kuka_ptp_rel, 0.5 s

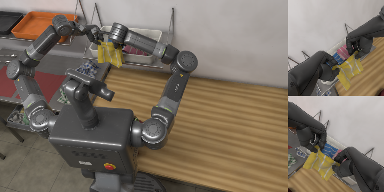R joints 100 19 -66 100 64 -92 77, 478 32 508, 10 25 -96, 99 6 12, 0, tips 16 42 122, 22 56 125, 4 56 124, -13 52 122, -28 53 109. L joints 97 45 -62 101 85 -79 41, 490 123 516, 2 -27 -96, -93 35 -12, 0, tips 16 -44 121, 21 -59 125, 4 -59 125, -12 -54 120, -27 -56 109. Torso joints 387. Base. Camera -438 -339 1293, 60 18 -78, 16 -98 -10

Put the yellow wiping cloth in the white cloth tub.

R: PTP_REL {A1 1.45, A2 -5.09, A3 -1.66, A4 -6.79, A5 -0.26, A6 1.39, A7 -0.80}
L: PTP_REL {A1 -0.70, A2 2.17, A3 1.05, A4 -3.48, A5 2.08, A6 -0.71, A7 -5.77}
L: GRIP(0.2)
